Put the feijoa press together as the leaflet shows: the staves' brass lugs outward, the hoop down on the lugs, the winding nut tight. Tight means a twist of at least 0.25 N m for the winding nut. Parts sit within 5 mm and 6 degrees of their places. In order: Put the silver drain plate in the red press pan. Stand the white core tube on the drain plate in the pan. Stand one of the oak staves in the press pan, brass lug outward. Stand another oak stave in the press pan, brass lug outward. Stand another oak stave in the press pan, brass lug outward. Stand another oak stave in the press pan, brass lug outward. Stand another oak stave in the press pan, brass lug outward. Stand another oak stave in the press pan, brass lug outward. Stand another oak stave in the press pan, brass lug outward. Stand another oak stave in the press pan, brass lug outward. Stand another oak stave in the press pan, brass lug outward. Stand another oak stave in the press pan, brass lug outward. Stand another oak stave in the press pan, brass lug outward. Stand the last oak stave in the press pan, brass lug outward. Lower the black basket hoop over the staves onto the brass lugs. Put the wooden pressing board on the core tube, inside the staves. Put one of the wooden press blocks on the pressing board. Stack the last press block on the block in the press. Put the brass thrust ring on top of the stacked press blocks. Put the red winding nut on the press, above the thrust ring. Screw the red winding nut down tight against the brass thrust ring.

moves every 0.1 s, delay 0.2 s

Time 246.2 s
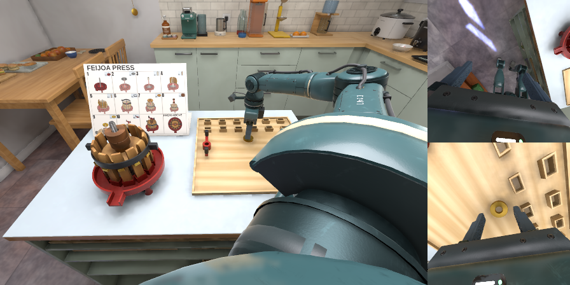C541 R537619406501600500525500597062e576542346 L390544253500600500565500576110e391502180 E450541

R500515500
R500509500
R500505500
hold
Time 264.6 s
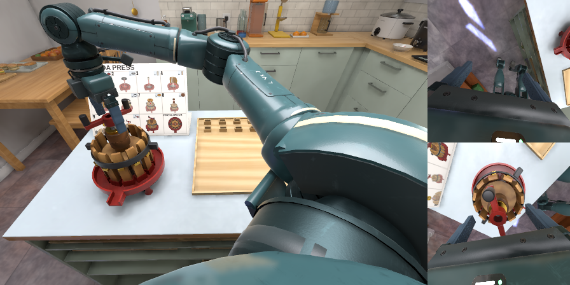C541 R433569356500600500575500434110e507528354 L390544253500600500565500576110e391502180 E450541

R524500499500491499500e525499505
R521500497500491499500e519499503
R521501493500490500500
R522501487500488500500
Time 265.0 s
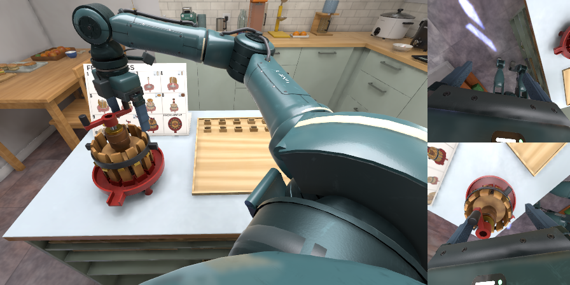C541 R446569356499600500583500444110e519529358 L390544253500600500565500576110e391503180 E450541

R515500481500487500500
R505501478500486499500
R493501479500486499500
R483500483500486500500
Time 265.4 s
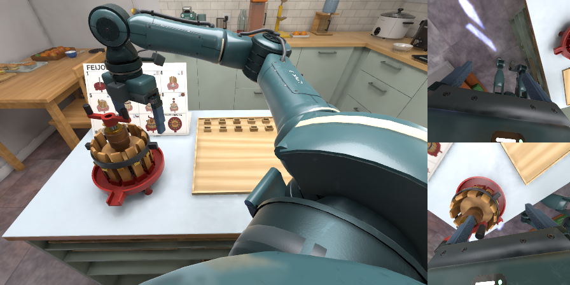C541 R454569351499600500591501459110e527530359 L390543253500600500565500576110e391502180 E450541

R476500493500486500500
R472500503500487500500
R472501514500487500500
R474501524500486500500
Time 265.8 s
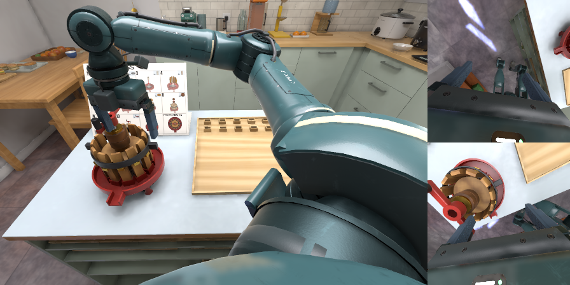C541 R448569345500600500598500480110e520529358 L390544253500600500565500576110e391502180 E450541

R484501532500486500500
R494501536500486501500
R505500536500487501500e505499502
R514500534501487500500e513497503
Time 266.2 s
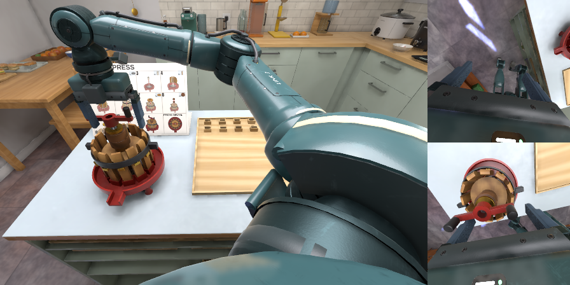C541 R438569354501600500600499501110e511530356 L390544253500600500565500576110e391502180 E450541

R522501525501487500500
R527501516501487500500
R528500504501486500500
R525500493500486500500
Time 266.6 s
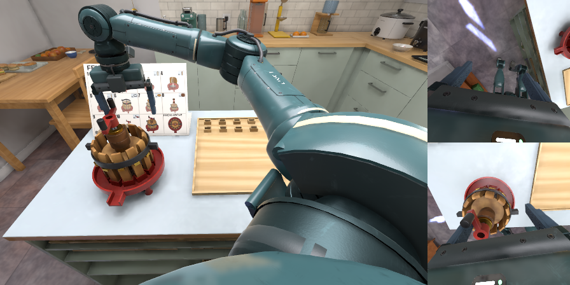C541 R443570368500600500598500522110e516530357 L390544253500600500565500576110e391502180 E450541

R516500484500487500500
R507500479500487500500
R496500477500486499500
R485501478500486499500
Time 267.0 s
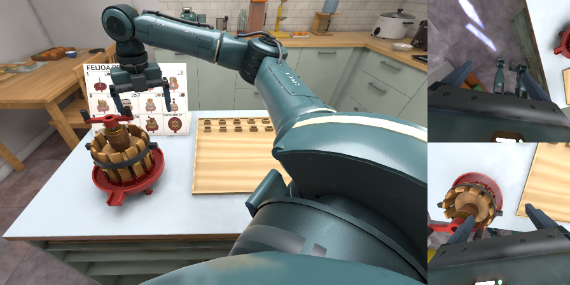C541 R453570366500600500591500541110e526531359 L390544253500600500565500576110e391502180 E450541

R475501484500486500500
R469501492499486500500
R463501501500486500500e465494492
R465500514500486500500
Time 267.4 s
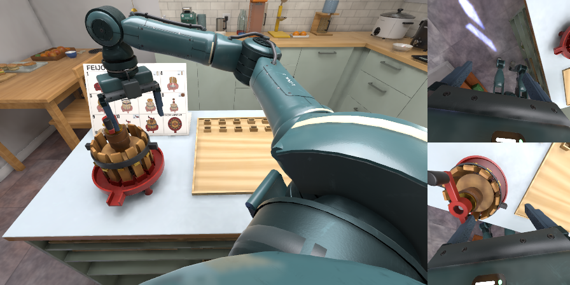C541 R448570358501600500581499559109e521531358 L390544253500600500565500576110e391502180 E450541

R472500524500486501500
R480501531500487501500
R490501534501487501500
R501501533501487500500
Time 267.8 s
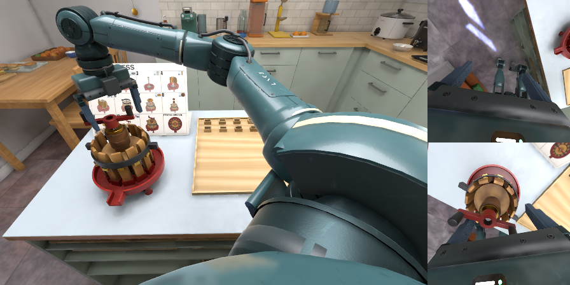C541 R434570363501600500566500575110e506530354 L390544253500600500565500576110e391502180 E450541

R511501527500487500500
R519500521500486500500
R523500510501486500500
R523500498501487500500
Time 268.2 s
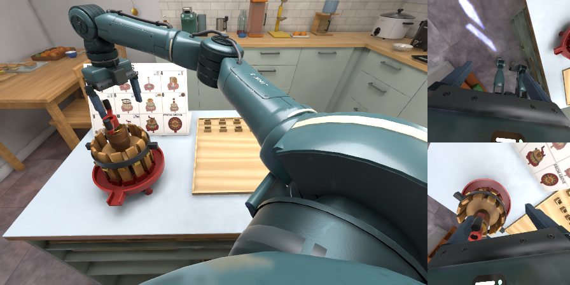C541 R433570376501600500549500587110e503530353 L390544253500600500565500576110e391502180 E450541

R518501487500487500500e525500507
R512501479500486500500
R501500474500486500500
R490500471500486500500
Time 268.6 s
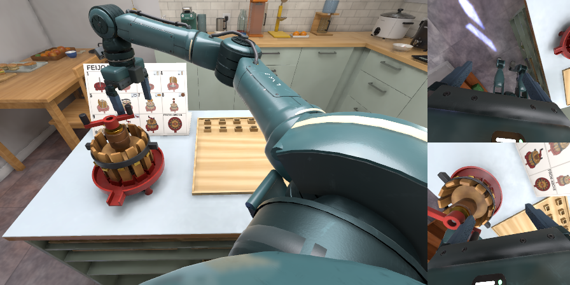C541 R442571376500600500530500595110e513530356 L390544253500600500565500576110e391502180 E450541

R479500473499486500500
R471500476499486500500
R465500489500486500500
R462501499500486500500
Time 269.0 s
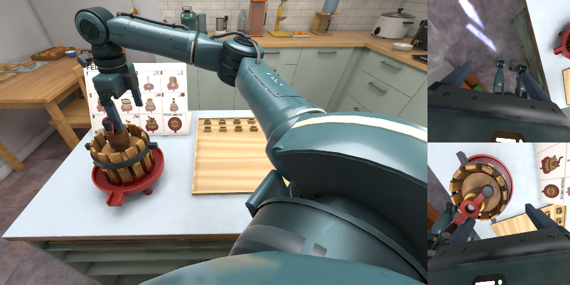C541 R439571365500600501510499600110e512531356 L390544253500600500565500576110e391502180 E450541

R464501510500487500500
R470501519500487500500
R481501526500486501500
R491501528500486501500
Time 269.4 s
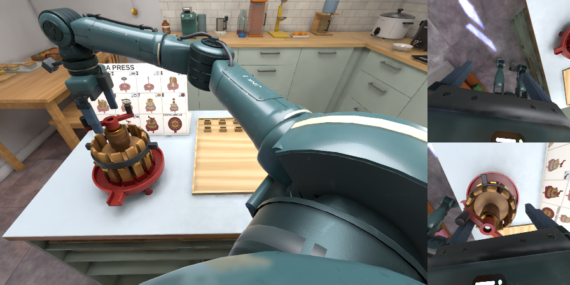C541 R423571364501600500488500599110e495530349 L390544253500600500565500576110e391502180 E450541

R502500527501487500500
R511500522501487500500
R519500513501487501500
R523501503500486500500e532500521
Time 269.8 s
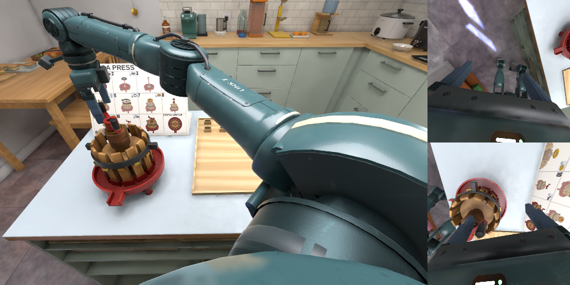C541 R419571375501600500468500595110e485529342 L390544253500600500565500576110e391502180 E450541

R523501491500486500500
R519500479500487500500
R511500471500487500500
R503500466499486499500
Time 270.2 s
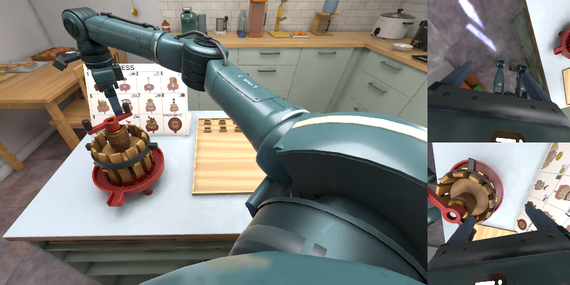C541 R428572377500600501449499586110e497530350 L390544253500600500565500576110e391503180 E450541

R492500467499487499500
R483500472499488500500
R483501481499491500500
R488501491500495500500
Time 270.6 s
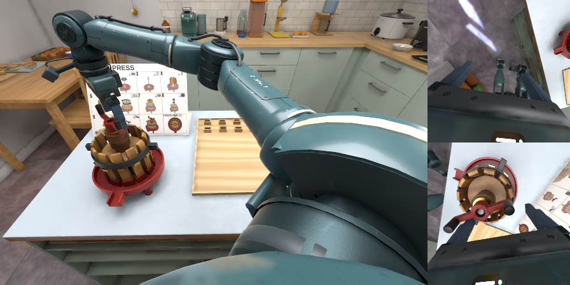C541 R429572364501600501433500574110e501531353 L390544253500600500565500576110e391503180 E450541

R497500496500498500500
R505500497e508498503
R513500497500500500500e513496506
R516500496e516498507
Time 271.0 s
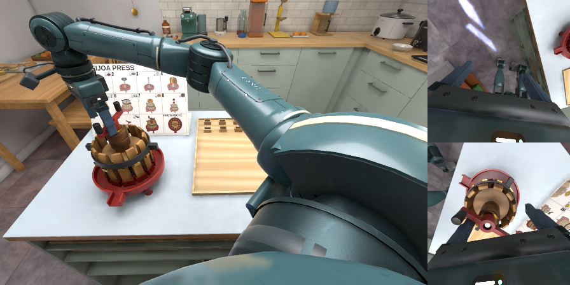C541 R424572358501600500426500567110e497531351 L390544253500600500565500576110e391503180 E450541

R514500497e513501506
R509499498e509502504
hold
hold
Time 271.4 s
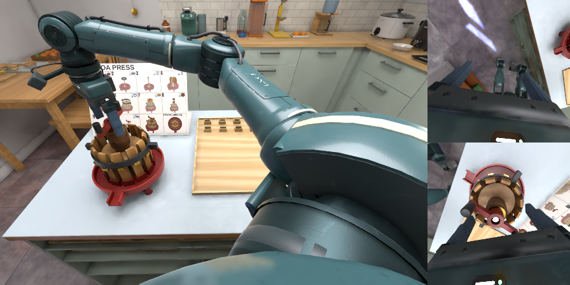C541 R430572357501600501426500567110e503530353 L390544253500600500565500576110e391502180 E450541

hold
R500500499
hold
R500500500500500500460
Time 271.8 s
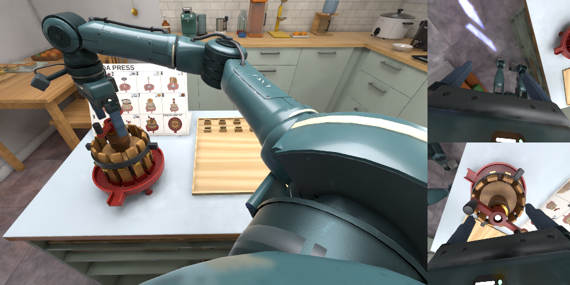C541 R431572356501600500426500567110e504531354 L390544253500600500565500576110e391502180 E450541

R500500501500500500460
R500500500500500500460
R500500500500500500460
R500500500500500500460
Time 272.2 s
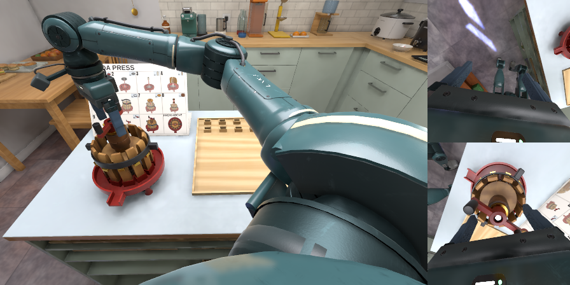C541 R431572356501600500426500567096e504531354 L390544253500600500565500576110e391502180 E450541

R500500500500500500460
R500500500500500500460
R500500500500500500460
hold
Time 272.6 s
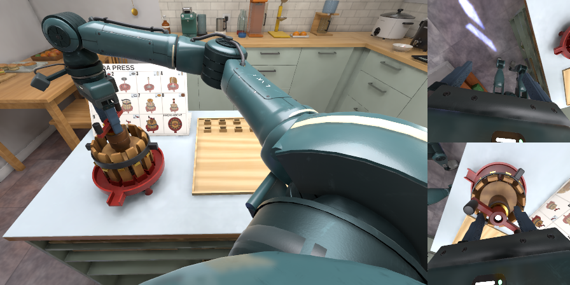C541 R431572356501600500426500567060e504531354 L390544253500600500565500576110e391502180 E450541

hold
hold
hold
hold
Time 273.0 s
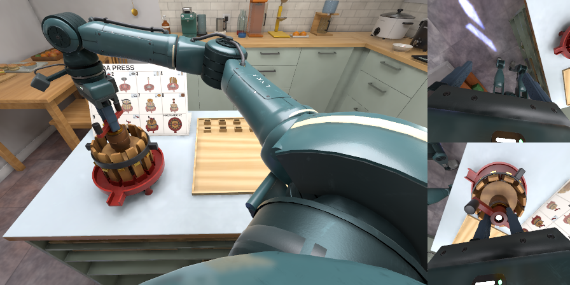C541 R431572356501600500426501567033e504531354 L390544253500600500565500576110e391502180 E450541

hold
R499500501500508500500
R499500501500519500500
R499500501500532500500
R499500501501543500500
R499500501501548500500e502498500
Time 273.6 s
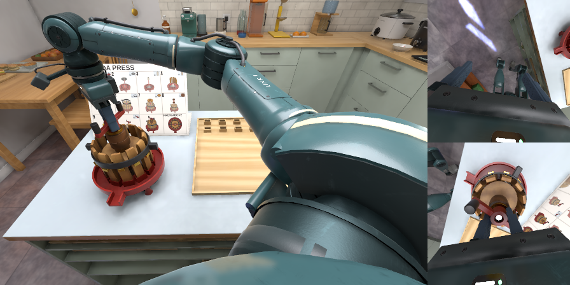C541 R431572356501600500435500576033e504531354 L390544253500600500565500576110e391502180 E450541

R499500500501549501500
R499500500501546501500
R499500500501541500500e500498499
R499500500501530500500
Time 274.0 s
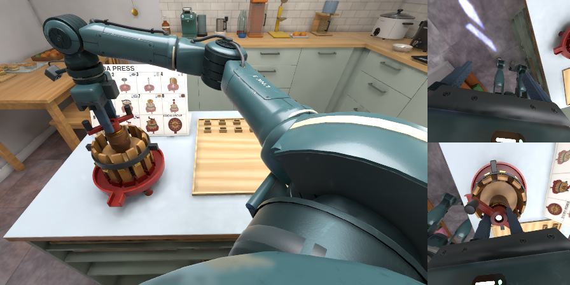C541 R431573356501600500499500600033e504531354 L390545253500600500565500576110e391503180 E450541

R499500499501519500500
R499500499501515500500
R499500499501514500500
R499500499500513500500
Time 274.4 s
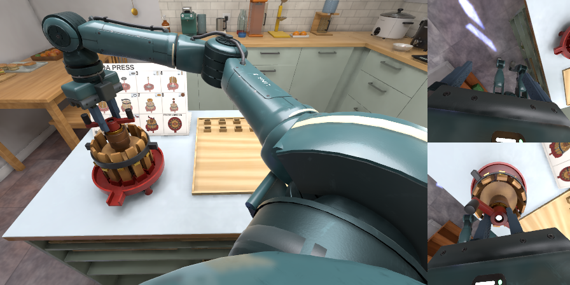C541 R431572356501600500544500590033e504530354 L390544253500600500565500576110e391502180 E450541

R499500499500513500500
R499500499500509500500
hold
hold
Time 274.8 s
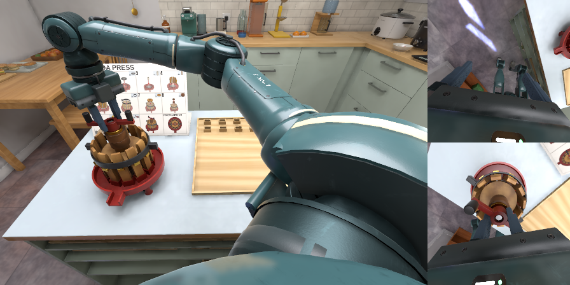C541 R431572356501600500560499580034e504530354 L390544253500600500565500576110e391502180 E450541

R498500500500502501520
hold
hold
hold
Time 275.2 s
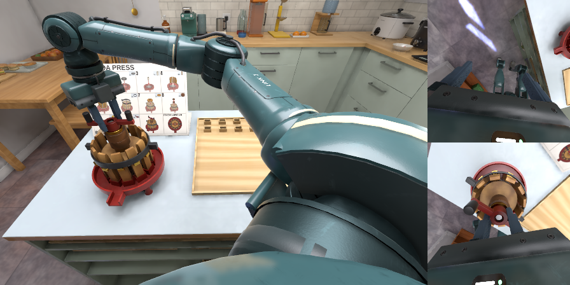C541 R431572356501600500562500578038e504530354 L390544253500600500565500576110e391502180 E450541

hold
hold
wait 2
R500494500
R500486500
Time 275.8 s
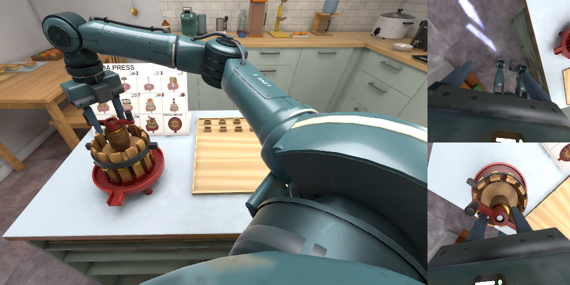C541 R431572356500600500563500577053e504530354 L390544253500600500565500576110e391502180 E450541

R500476499
R502469499500499500500e497483497
R507469495501496500500e502482498
R514473490501492499500e512483500
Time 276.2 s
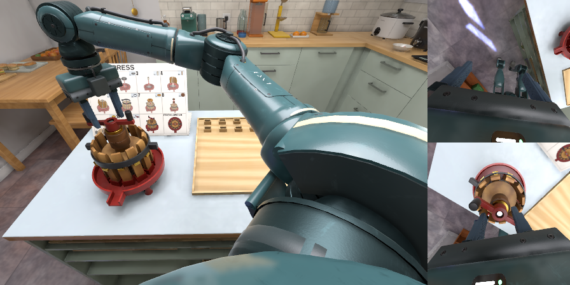C541 R431566356500600500563500577053e504528353 L390544253500600500565500576110e391502180 E450541

R526477482500485499500e525479503
R536479474500480500500e535478505
R541482470500478500500e537482504
R539485471499479499500e534485502
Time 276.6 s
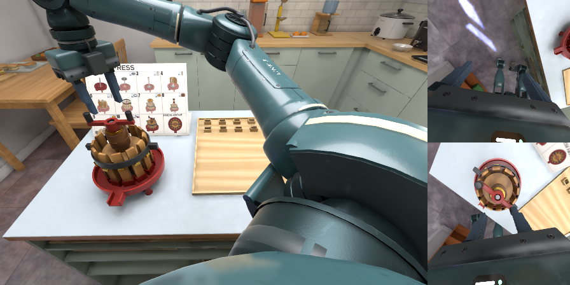C541 R437554351501600501552499585053e509519353 L390544253500600500565500576110e391502180 E450541

R533488476499482499500e526491501
R526490481499485499500e520493500
R518493487499490499500e513492498
R511496492500494500500e509493498
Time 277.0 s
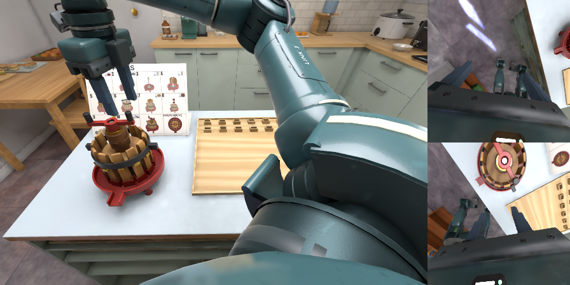C541 R453547339500600501524499597053e524513354 L390544253500600500565500576110e391503180 E450541

hold
R501500499
hold
hold
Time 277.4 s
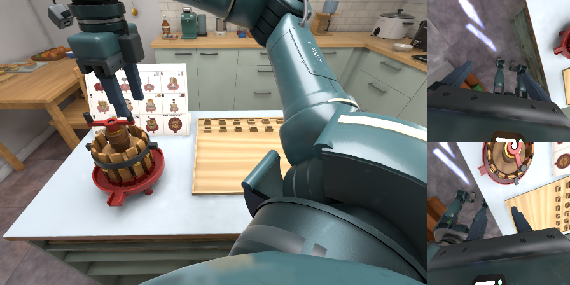C541 R459545335500600501513499599053e528511354 L390544253500600500565500576110e391503180 E450541

hold
hold
hold
hold
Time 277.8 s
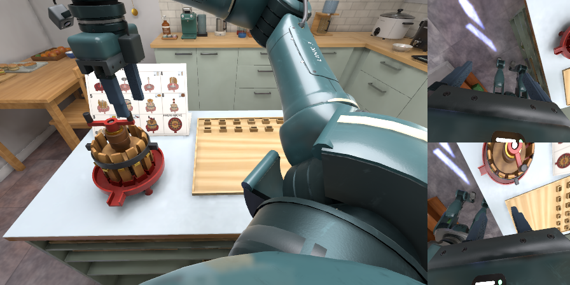C541 R459545335500600501514499599053e528511354 L390544253500600500565500576110e391503180 E450541

hold
hold
hold
hold
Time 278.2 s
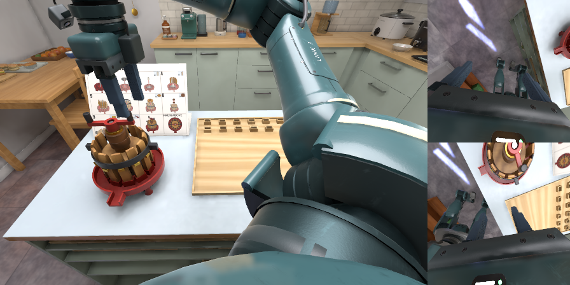C541 R459545335500600501514499599053e528511354 L390544253500600500565500576110e391503180 E450541

done
